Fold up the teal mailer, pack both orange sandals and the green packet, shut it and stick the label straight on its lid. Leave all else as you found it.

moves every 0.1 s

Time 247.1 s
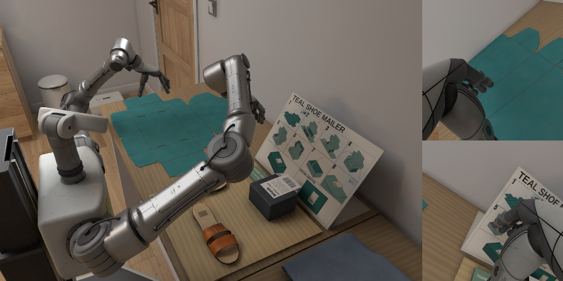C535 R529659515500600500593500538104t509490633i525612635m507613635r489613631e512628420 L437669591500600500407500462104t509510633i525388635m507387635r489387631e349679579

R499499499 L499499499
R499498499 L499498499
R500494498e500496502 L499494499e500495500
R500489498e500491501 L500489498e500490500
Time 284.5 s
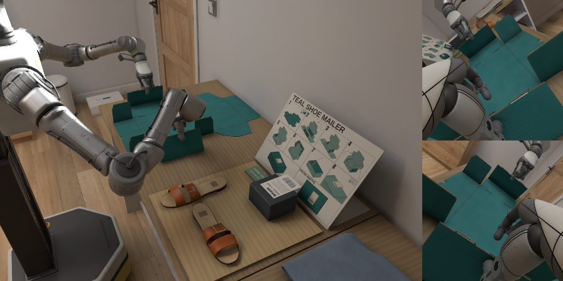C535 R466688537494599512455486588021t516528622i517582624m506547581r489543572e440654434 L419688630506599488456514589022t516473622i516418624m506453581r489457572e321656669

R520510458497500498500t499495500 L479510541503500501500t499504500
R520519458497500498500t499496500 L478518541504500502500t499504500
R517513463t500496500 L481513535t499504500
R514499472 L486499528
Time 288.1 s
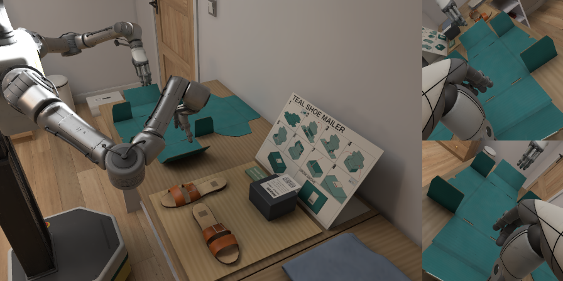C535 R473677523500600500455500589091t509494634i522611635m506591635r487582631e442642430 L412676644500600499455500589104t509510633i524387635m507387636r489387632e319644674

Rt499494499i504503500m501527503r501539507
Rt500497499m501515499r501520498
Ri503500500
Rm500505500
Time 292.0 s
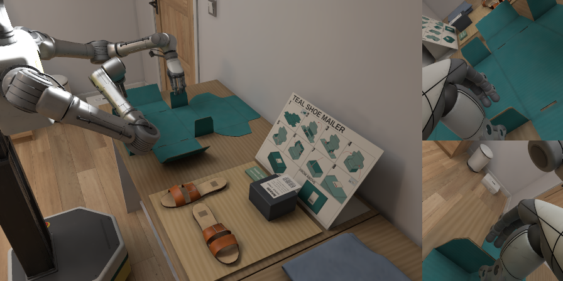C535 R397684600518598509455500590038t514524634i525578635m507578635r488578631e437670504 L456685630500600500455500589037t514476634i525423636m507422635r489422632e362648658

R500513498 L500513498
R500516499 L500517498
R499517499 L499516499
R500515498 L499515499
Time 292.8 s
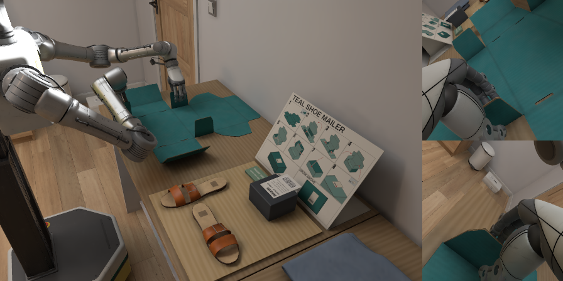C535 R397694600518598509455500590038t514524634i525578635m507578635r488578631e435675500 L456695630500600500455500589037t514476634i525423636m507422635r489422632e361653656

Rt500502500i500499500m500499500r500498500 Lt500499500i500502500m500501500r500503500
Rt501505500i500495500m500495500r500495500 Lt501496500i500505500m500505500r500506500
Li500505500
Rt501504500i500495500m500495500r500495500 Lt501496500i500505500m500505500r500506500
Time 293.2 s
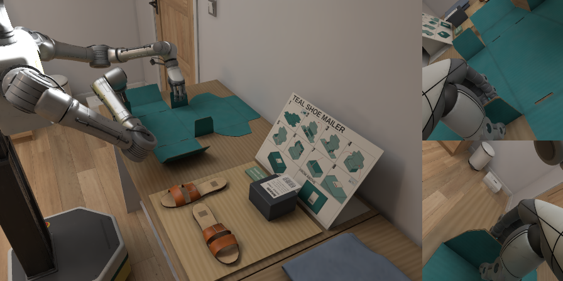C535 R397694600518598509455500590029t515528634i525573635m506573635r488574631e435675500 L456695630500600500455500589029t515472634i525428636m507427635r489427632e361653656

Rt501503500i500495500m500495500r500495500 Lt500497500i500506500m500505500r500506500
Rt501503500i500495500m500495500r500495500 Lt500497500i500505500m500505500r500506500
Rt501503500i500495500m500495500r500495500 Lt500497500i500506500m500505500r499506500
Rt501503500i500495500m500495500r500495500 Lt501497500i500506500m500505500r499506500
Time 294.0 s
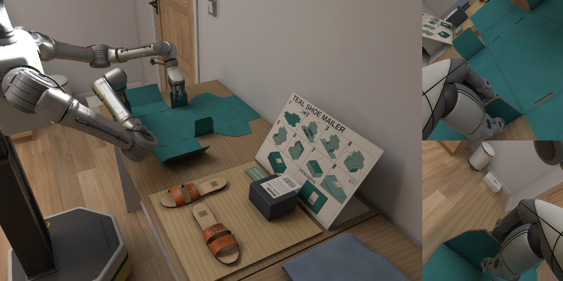C535 R397694600518598509455500590009t516536634i525561636m506561635r488561631e435675500 L456695630500600500455500589009t516465634i525442635m507439635r488442631e361653656

Rt501504500i500494500m500495500r500495500 Lt501496500i500504500m500505500
Ri500494500m500495500r500495500 Li500503500m500505500
Rt501504501m500496500r500496500 Lt501496501m500504500
Lt500498500
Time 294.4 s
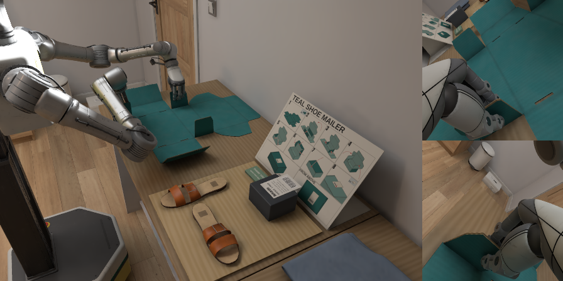C535 R397694600518598509455500590001t517539635i525556636m506556636r488556632e435675500 L456695630500600500455500589001t516462635i525444635m507444636r489444632e361653656

Rt500506498i499495498m500498499r500497500 Lt501488496i498506497m500502498r500504500
Rt502519492i497489495m500495497r500495500 Lt502476490i497513494m499506496
Rt504531485i496482492m499491495r500495498 Lt504467484i496518491m499509495r500506497
Rt504533483i496482491m499491495r500493497 Lt503469485r500508496
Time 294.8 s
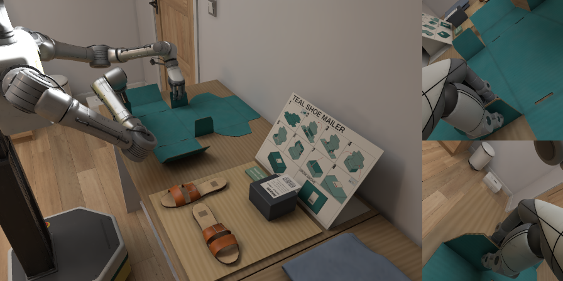C535 R397694600518598509455500589000t517541634i523554635m506555635r488554632e435675500 L456696630500600500455500589000t517459634i524446635m506445634r488446632e361653656

R500499498t504533483i497480491m499490495r501492496 Lt503468485i496518492m500509496
R500499497t504533484r501493497 L498498497t503469485r501506497
R501499497t504533484 L496497495t503468484i498518491r501506497
R501500497t504534484i497481491m500491496r500494497 L494496494t503468485r501506497
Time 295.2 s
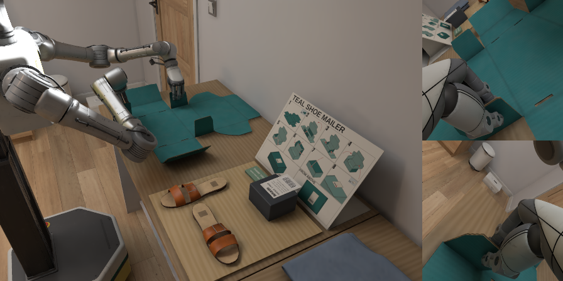C535 R397694600518598509455500589000t517540634i523553635m506554635r489554632e435675500 L455695629500600500455500590000t517460634i523446635m507446635r489446632e360653656

Rt504534483 L492495494t503468485
Rt503534483i497482491 L490496494t503468485r500505498
Rt503534483 L487498493t503468484i497517492
Rt503534484 L485499491500500500500t503467484r500504498
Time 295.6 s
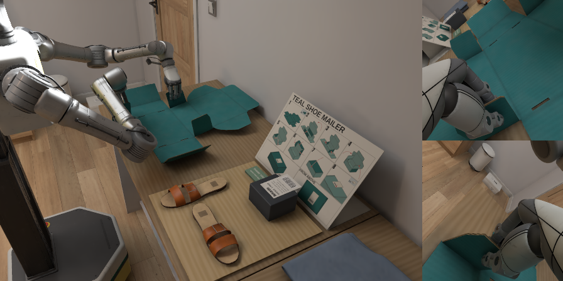C535 R397693599518598509455500589000t517540634i524553635m508554635r488554632e435675499 L451694627501600501455500589000t517460634i523446635m507447634r488447631e357654658

R503501501t503534484i496483492 L484499490500500499500t503467484m498507496
R508499503t503534484r500493496 L483501490500500499500t503468484i497518491
R513497505t503534484m498491495 L483502490501500499500t503468484
R519496508t503533483 L484504490501499499500t503467484m500506497r500503499
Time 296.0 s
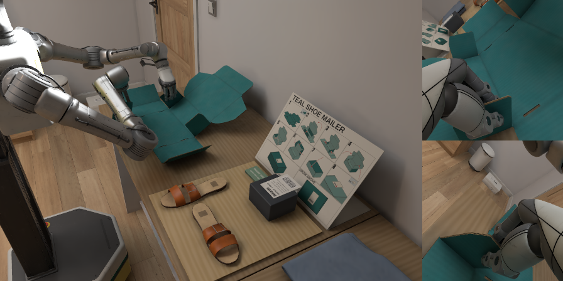C535 R399692600517598509455500589000t517541634i525553635m508554636r488555632e436673500 L447694625504600502456500590000t517460634i525447635m505447633r489448630e351656660

R524496511501500498500t503533484 L484506491500499499500t502467484i496516492m501505498
R528499512502500497500t503533484 L485508491500500499500t502467484
R529503512t503533484 L487508492t502467484
R526506511502501497500t503533484r501493497 L488509493500500500500t502468484i496518491
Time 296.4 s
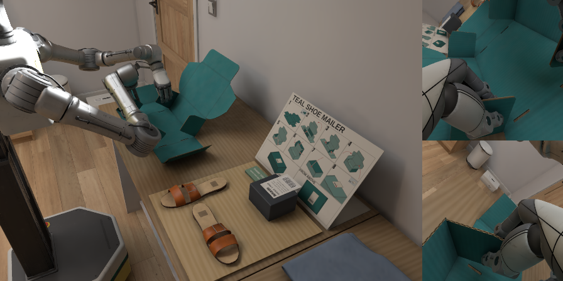C535 R410692606519598510455500589000t517541634i526554636m508555636r488554632e439669501 L441695622508600504455500589000t517459633i524446635m507446634r488447631e346659661

R523508510502501496500t503533484m498490494 L489510494500500500500t502468484
R519509509t503533484 L489510494500500500500t502468485
R517509507501500497500t503533484 L490511494500500500500t502468484i495517491
R514508505t503533484 L493510495t502468484
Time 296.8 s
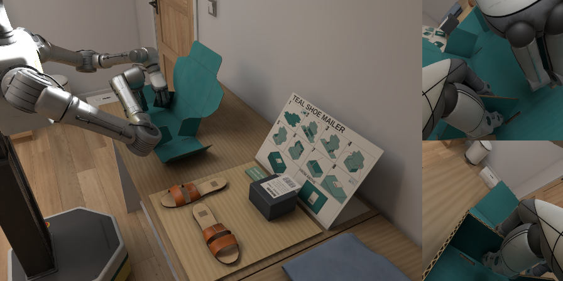C535 R416696609521597510455500589000t517541634i526554636m506554636r488554632e439669501 L438698620511599505455500589000t517459633i526446635m507446634r488447631e342661661

R510506503t503533484 L494509496t502468484
Rt503533484 Lt502468484
R504501501t503533484 L496505497t501468485
Rt503533484r501493496 Lt501469485
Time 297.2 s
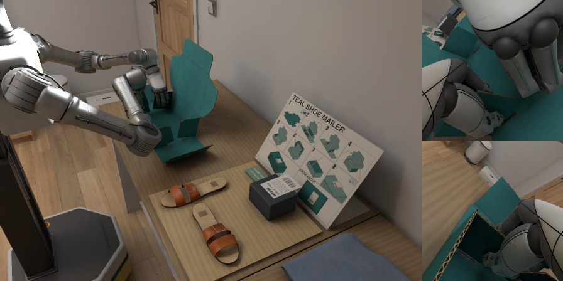C535 R417697610522597511455500589000t517541634i526554636m506554635r488554632e439669501 L438699620511599505455500589000t517459633i526446635m507446634r488447631e341662661

R504500500t503533484 Lt501469485i495518491
Rt502526489i496487494m500493496r500494497 Lt501469485
Rt501509497i499495498m500498498r499498499 Lt501469485i495519491
Rt500499500i500501500m500501500r499501500 Lt501469485i497520490
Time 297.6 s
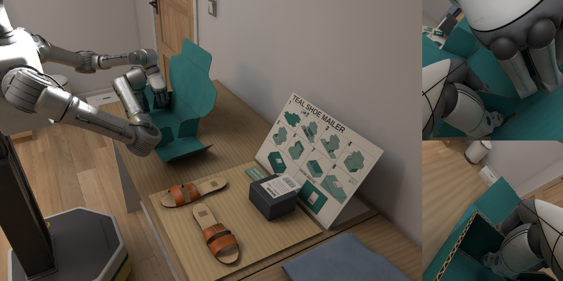C535 R418697610522597511455500589000t517541634i526554636m507555636r488554632e439669501 L438700620510599505455500590000t517459633i523445635m507446634r488447631e340662661

Rr500501500 Lt501469485
R502500500501500499500t500499500m500501500r500501500 Lt501469485
Ri500501500r500502500 Lt501469485
Rt500498500i500503500m500503500r500504500 Lt501469485
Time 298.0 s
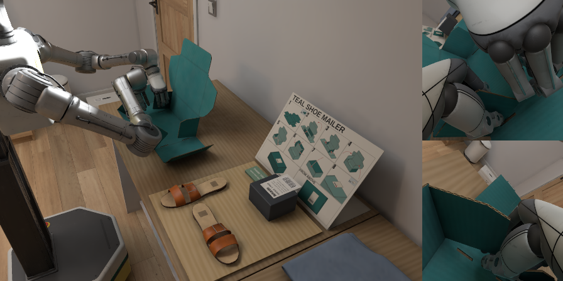C535 R419698610523597511455500589001t517538634i526556636m507556635r488556632e439669501 L438700620510599505455500590000t517459633i524445635m507446634r488447631e340662661

Rt499494500i500509500m500508500r500508500 Lt501469485
Rt499491500i500512500m500512500r500512500 Lt501469485
Rt498490500i499513500m500513500r500513500 Lt500469485
Rt498490500i499512500m500512500r500513500 Lt500469485m499505498
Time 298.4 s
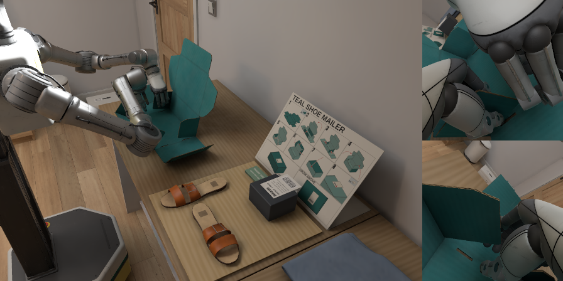C535 R418698610523597512455500589024t515529634i525569636m507570635r488570632e439669500 L438699620510599505455500590000t517459633i524445635m507446634r488447631e340662661

Rt498491500i499510500m500510500r500511500 Lt500469485
Rt499495500i500507500 Lt500469485
Rt500498500 Lt500469485
Rt500501500 Lt500469485
Lt500469485
Lt500469485
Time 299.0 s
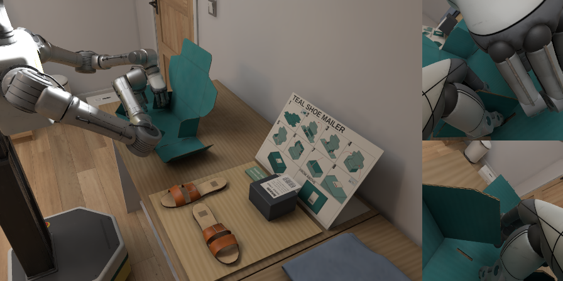C535 R418698610523597512455500589039t514523634i525578636m507578635r488579632e439669500 L438699620510599505455500590000t517459633i524445635m506446634r488447631e340662661

Lt499469485
R499496499 Lt499469485
R499483499 Lt499469485
R500467499 Lt499469485
R501455497 Lt499469485
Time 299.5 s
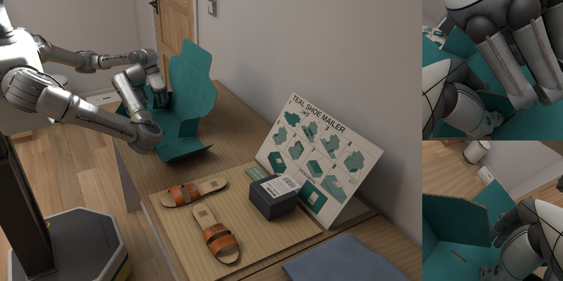C535 R418693610523597512455500589038t514523634i525578636m507578635r488579632e441665502 L438699620510599505455500590000t517459633i524445635m506446634r488447631e340662661

R502450492 Lt499469485
R506458478499500502500e514481492 Lt499469485
R511470464498499503500 Lt499469485
R514485454497499504500 Lt498469485
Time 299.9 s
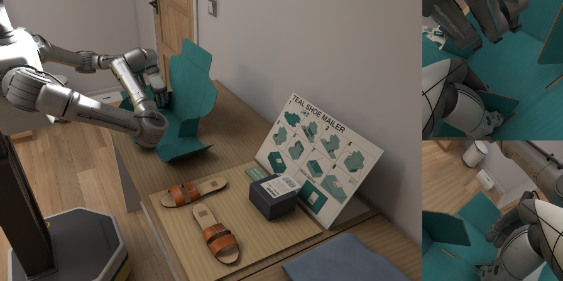C535 R421673602521597511454500589038t514524634i525578636m507578635r488579632e448657498 L437699620510599505455500590000t517459633i524445635m506446634r488447631e340662661

R516494449497499505500 Lt498469485m500505499
R517498447497499505500 Lt498469485
R517499447497499505500 L498503499500499500500t498469485
R517500447497499505500 L496504498503499495500t498469485
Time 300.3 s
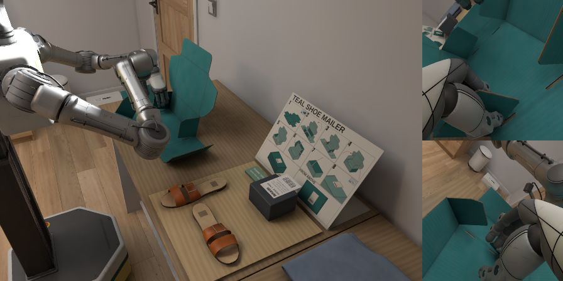C535 R428671580514599508453500588038t514524634i525578636m507578635r488579632e451655476 L438699620511599505455500589000t517459633i524445635m507446635r488447631e340662661

R516500448497499505500 L494506498506499490500t498469485m499505497
R517501448497499505500e495492448 L493507498507499488500t498469485
R518502449497499504500 L494506498507498488500t497470485
R520506451497499503500 L494506498507498487500t497470485i496520490r501505498
